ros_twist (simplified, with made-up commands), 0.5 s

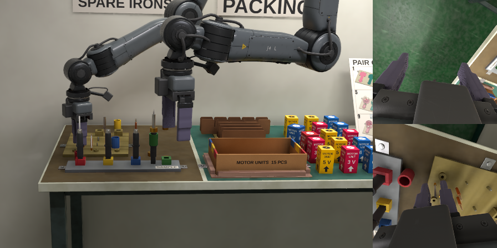R 531 -206 49, 0 0 -100, 22 -98 0, 21. L 383 254 205, 0 0 -100, 0 -100 0, 94. Base. Camera 736 1310 528, -32 -91 -27, -94 33 3

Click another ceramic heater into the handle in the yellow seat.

right_twist: {linear: {x: -0.001, y: 0.001, z: -0.001}, angular: {x: 0.00, y: 0.00, z: 0.00}}
right_gripper: {position: 0.000}
left_twist: {linear: {x: 0.000, y: 0.000, z: 0.000}, angular: {x: 0.00, y: 0.00, z: 0.00}}
left_gripper: {position: 0.094}
cmd_vel: {linear: {x: 0.000, y: 0.000}, angular: {z: 0.000}}
